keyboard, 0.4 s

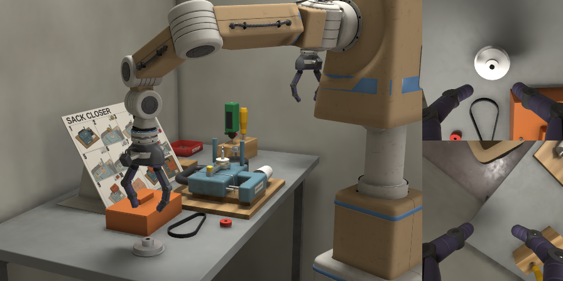R 329 265 1780, 0 100 0, -98 0 -22, 47, tips 0 -32 146, 0 32 147. L -149 416 1139, 1 100 0, -91 1 41, 49, tips 0 33 146, 0 -32 146. Base. Camera 512, 0 23 97, 100 0 0

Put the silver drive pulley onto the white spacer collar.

L> a2 f37 s6
